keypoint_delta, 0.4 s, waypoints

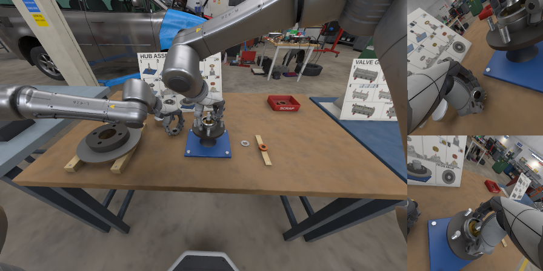R 18 303 408, 0 100 0, 73 0 69, 68, tips 12 8 134, 26 93 135, 7 93 135, -11 43 71. L -128 393 473, 0 100 0, -60 0 -80, 37, tips 14 -20 134, 25 -73 135, 7 -73 135, -11 -44 66. Base. Camera 413, 0 67 74, 100 0 0

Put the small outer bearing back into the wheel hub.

R500491500506500506494500494t501506501i500493501m500495500r500500500 L500493500509500512491500488t501484497i499509498m499507498r500499497
